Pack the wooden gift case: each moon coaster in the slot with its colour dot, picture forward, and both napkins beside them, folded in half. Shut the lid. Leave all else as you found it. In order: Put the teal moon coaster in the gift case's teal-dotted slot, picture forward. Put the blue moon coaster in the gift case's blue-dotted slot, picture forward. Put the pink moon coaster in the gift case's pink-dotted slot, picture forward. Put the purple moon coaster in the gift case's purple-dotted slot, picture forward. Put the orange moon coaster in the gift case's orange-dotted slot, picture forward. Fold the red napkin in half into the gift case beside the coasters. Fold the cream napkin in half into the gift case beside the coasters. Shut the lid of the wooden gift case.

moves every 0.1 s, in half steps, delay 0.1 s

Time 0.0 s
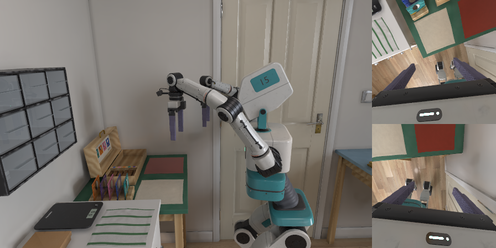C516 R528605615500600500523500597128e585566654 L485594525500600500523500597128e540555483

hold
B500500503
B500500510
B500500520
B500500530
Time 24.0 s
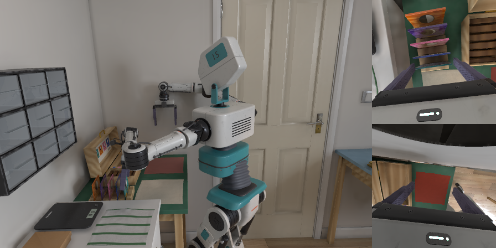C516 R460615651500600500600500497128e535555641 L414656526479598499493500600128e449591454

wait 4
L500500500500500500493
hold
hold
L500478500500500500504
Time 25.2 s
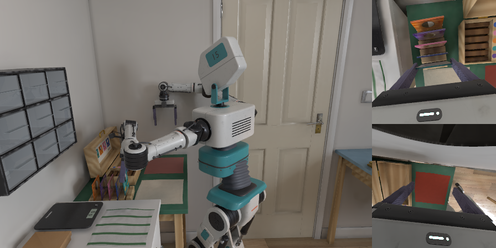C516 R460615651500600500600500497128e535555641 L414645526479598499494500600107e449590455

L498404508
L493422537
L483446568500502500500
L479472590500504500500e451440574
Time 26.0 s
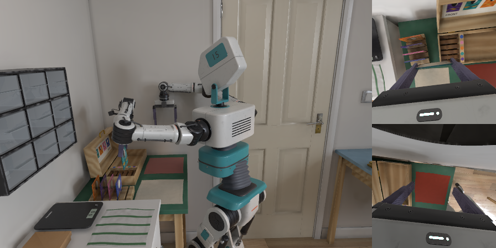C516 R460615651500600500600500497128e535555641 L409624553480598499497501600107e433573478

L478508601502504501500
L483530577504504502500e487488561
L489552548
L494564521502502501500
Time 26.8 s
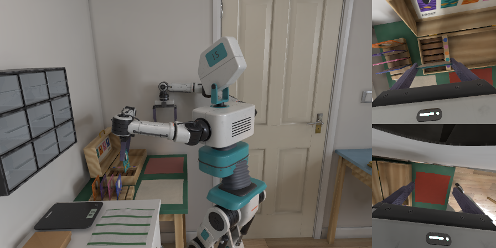C516 R460615651500600500600500497128e535555641 L404640573480598500500500600107e427572499

hold
hold
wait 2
L500496500500500504500
L501494498500500509500
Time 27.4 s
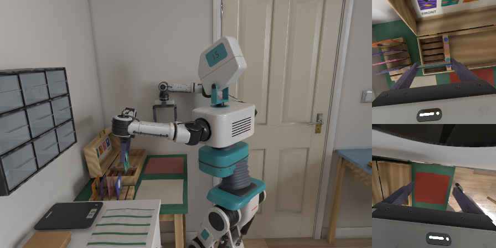C516 R460615651500600500600500497128e535555641 L404641573479598500500500600107e427572498

L501496498499500511500
L499500497498500508500
hold
hold
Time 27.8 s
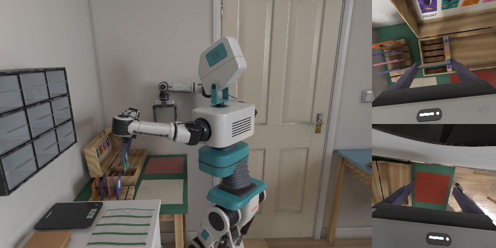C516 R460615651500600500600500497128e535555641 L404641573473596500500500600107e427572498

hold
L500500500502500501500
L499502497
L499506497
L500508500500502500500
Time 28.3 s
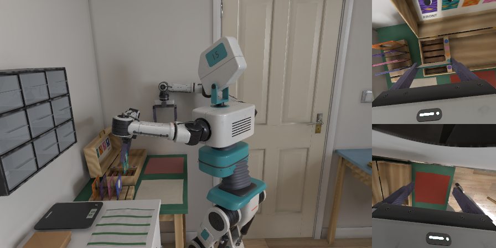C516 R460615651500600500600500497128e535555641 L404641573472596500500500600107e427572497

L500510500
L501510498
L501510498
L500510500
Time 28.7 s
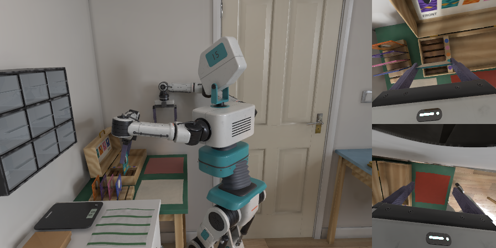C516 R460615651500600500600500497128e535555641 L404643572472596500501500600107e427573497

L500510500
L500510500
L500510500
L500510500
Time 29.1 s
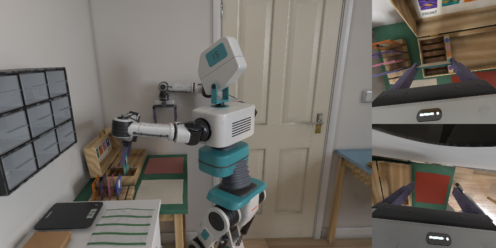C516 R460615651500600500600500497128e535555641 L404646572472596500501500600107e427574497

L500510500e500498504
L500510500e500498504
L500508500e500500500
L500508500e500500500
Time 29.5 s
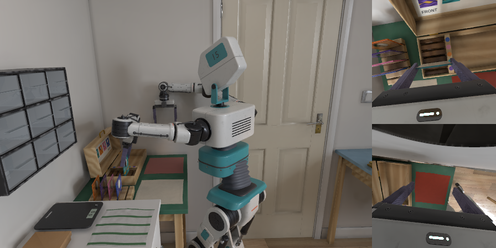C516 R460615651500600500600500497128e535555641 L404648572473596500501500600107e426574498

L500510500
L500510500
L500510500
L500510500
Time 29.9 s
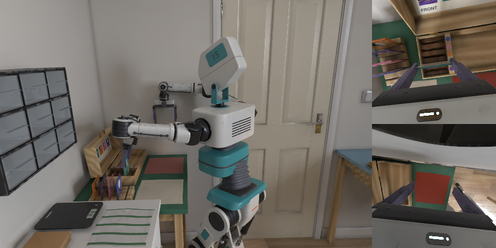C516 R460615651500600500600500497128e535555641 L404650572473596500501500600108e426575498

L500510500
L500508500
L500508500
L500510500
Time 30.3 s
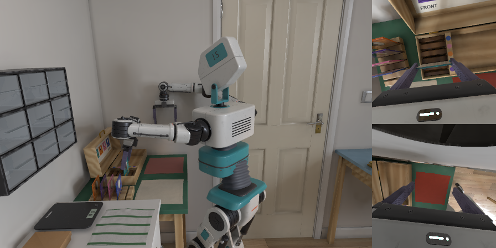C516 R460615651500600500600500497128e535555641 L404653572473596500501500600107e426575498

L500510500
L500510500
L500510500
L500510500
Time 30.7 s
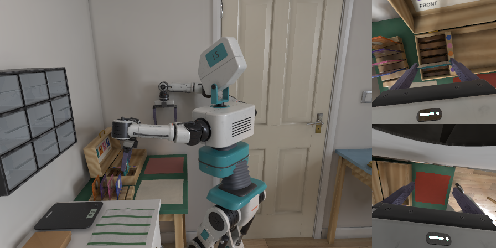C516 R460615651500600500600500497128e535555641 L404655572473596500501500600107e426576498

L500508500
hold
hold
L500500500500500500510
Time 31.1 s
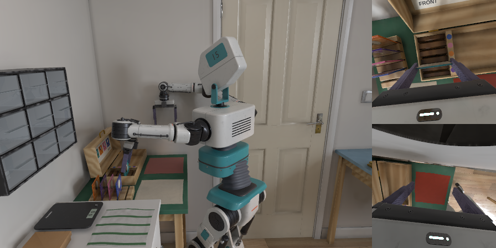C516 R460615651500600500600500497128e535555641 L404657572473596500501500600108e426577498

hold
hold
hold
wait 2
L500478500500500500510
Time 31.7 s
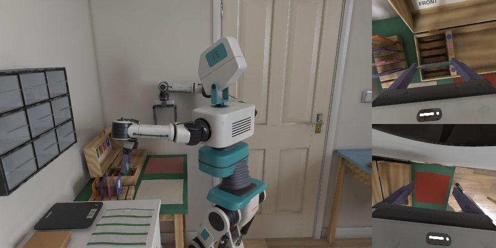C516 R460615651500600500600500497128e535555641 L404657572473596500501500600118e426577498

L501456498
L502436492
L501432476
L500452444499498497500
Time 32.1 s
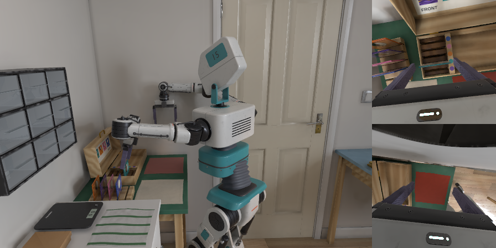C516 R460615651500600500600500497128e535555641 L404648572472596500501500600128e427575497

L501480411500496496500e523508420
L502496395500494496500
L503500394500494496500
L503500394500494496500
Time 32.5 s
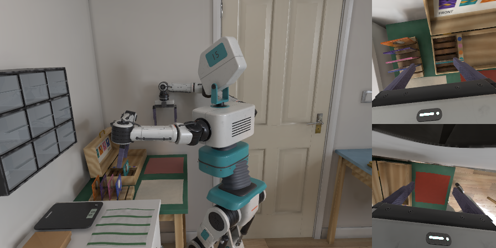C516 R460615651500600500600500497128e535555641 L404642555475597500498499600128e431576480

L502502395498496495500
L502502404498496495500
L502504418499496497500
L500512446
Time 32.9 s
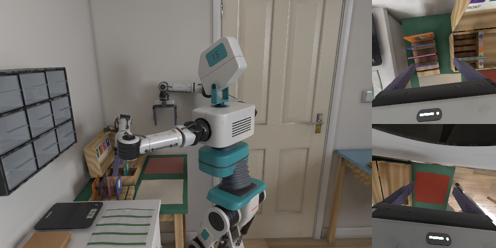C516 R460615651500600500600500497128e535555641 L405642533478598500495499600128e442585462

L500520473498498499500
L499516493
hold
L500500500
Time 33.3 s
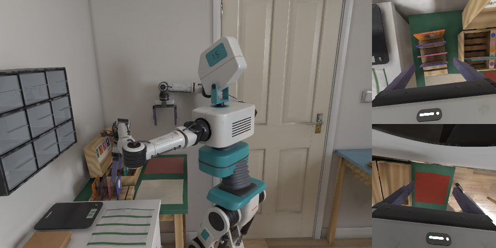C516 R460615651500600500600500497128e535555641 L405645525479598499494499600128e447589456

hold
hold
L504514500498500499500
L510528498
L508536497
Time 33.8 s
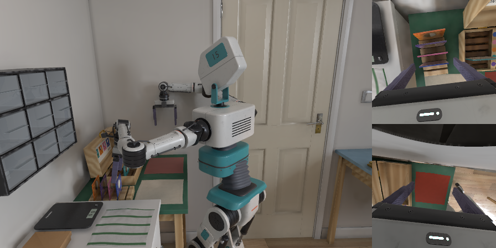C516 R460615651500600500600500497128e535555641 L406647525479598498493500600128e447589456

L503540499
L500538500
L500530500
L500516500
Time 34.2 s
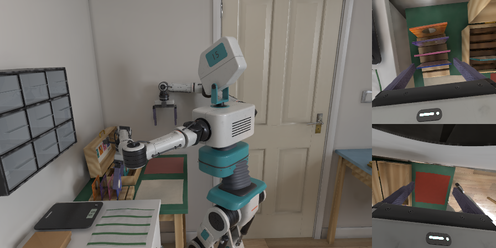C516 R460615651500600500600500497128e535555641 L406655525479598498493500600128e447590456

hold
hold
L500500500500500500474
hold
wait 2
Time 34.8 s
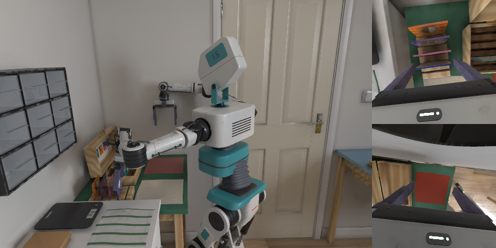C516 R460615651500600500600500497128e535555641 L406656525479598498493500600117e447590456

hold
hold
L500500500500500500493
hold
L500500500500500500504
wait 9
L500476500
L500450500
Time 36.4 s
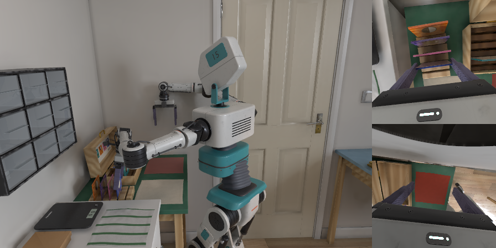C516 R460615651500600500600500497128e535555641 L406656525479598498493500600107e448590455

L500424500
L499406502
L498398504
L495402511
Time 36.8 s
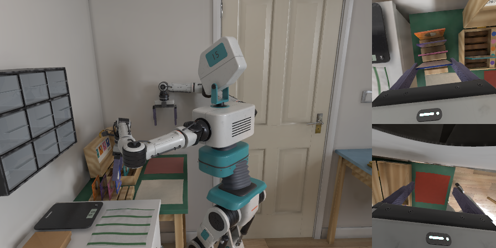C516 R460615651500600500600500497128e535555641 L406641525479598499494500600108e447589456

L479426541
L461454572500502500500e452448568
L451480592500504500500e451442578
L446492598502506501500
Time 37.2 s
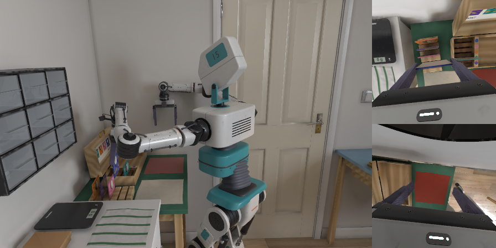C516 R460615651500600500600500497128e535555641 L402625533480598498494501600108e439581466

L446502601
L446502602501504503500
L446502602501506503500
L448506597e480480597
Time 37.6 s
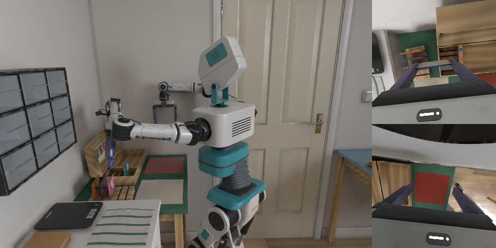C516 R460615651500600500600500497128e535555641 L390624555480598499497501600108e430571486

L456528577502504501500e487492579
L468552553e492508552
L485566526
L495568506
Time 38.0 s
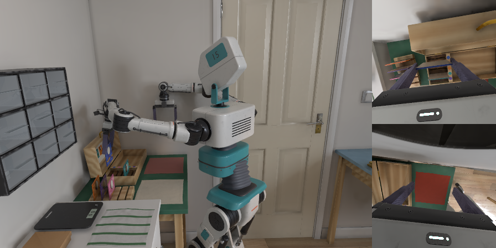C516 R460615651500600500600500497128e535555641 L381629572480598499500501600108e427569504

L500554500
L501534498
L501516498
hold
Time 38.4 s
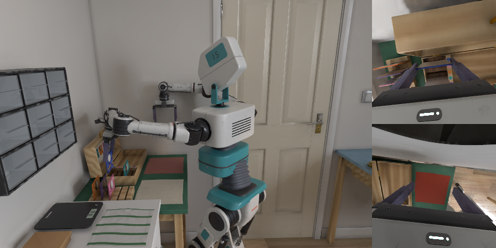C516 R460615651500600500600500497128e535555641 L381641573480598500500500600108e426574504

hold
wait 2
L502500501499500502500
L503502504
L503506504499500502500
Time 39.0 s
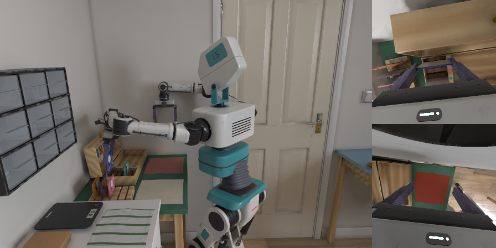C516 R460615651500600500600500497128e535555641 L381642572479598500500500600108e426574504

L502508501
L502510501
L502510501
L500510500
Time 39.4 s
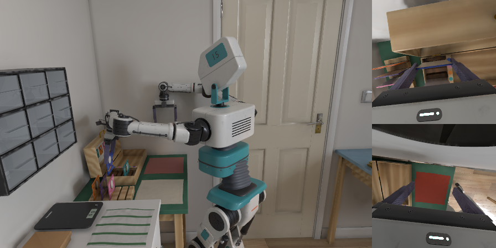C516 R460615651500600500600500497128e535555641 L381643573479598499500501600108e425575505

L500510500
L500510500
L500510500
L501510498
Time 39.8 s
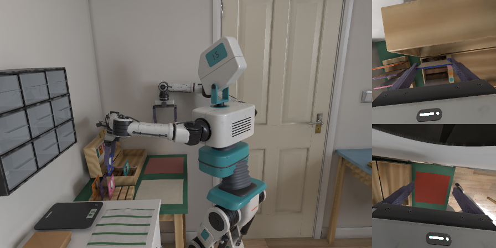C516 R460615651500600500600500497128e535555641 L381646573479598499500501600108e425576505

L501510498
L500510500
L500510500
L500510500
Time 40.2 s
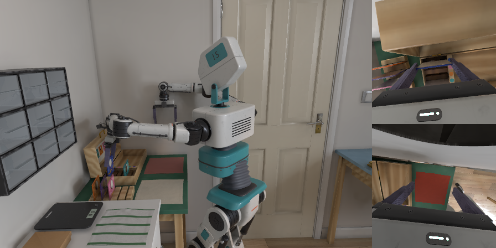C516 R460615651500600500600500497128e535555641 L381648573479598499500501600108e425577504

L500510500
L500510500
L500510500
L500510500
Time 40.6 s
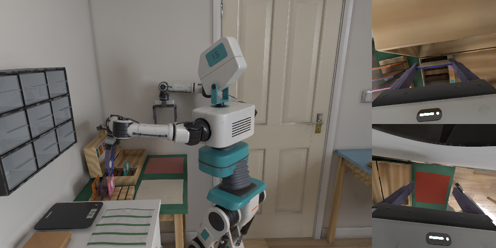C516 R460615651500600500600500497128e535555641 L381651573479598499500501600108e425577505

L500510500
L500510500
L500510500e501498498
L500510500e501498498
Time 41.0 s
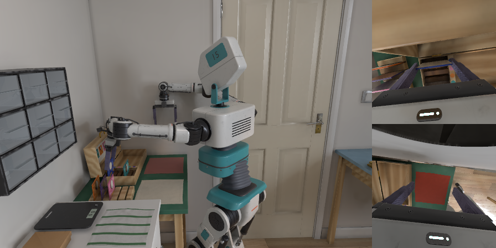C516 R460615651500600500600500497128e535555641 L381653573479598499500501600108e425578505

L500508500
L500510500
L500510500
L500508500
